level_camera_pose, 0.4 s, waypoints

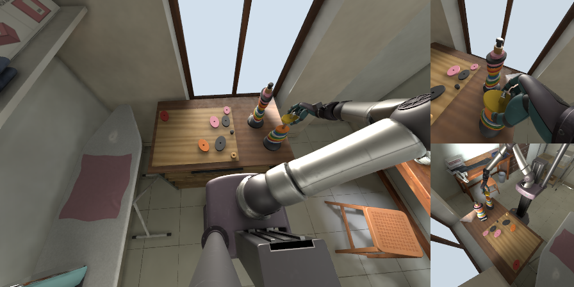R 405 622 479, -41 91 -3, -7 0 100, 34, tips 16 13 124, 15 79 125, 6 45 63, -10 43 56, -22 41 51. Base. Camera 1713, 0 89 46, 100 0 0
R601655370459591497493500600034t500500500i500500500m500500500r500500500l500500500 B500500500

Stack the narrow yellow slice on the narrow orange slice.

R601675370458591497494500600019t501518497i502481497l501499500 B500501500
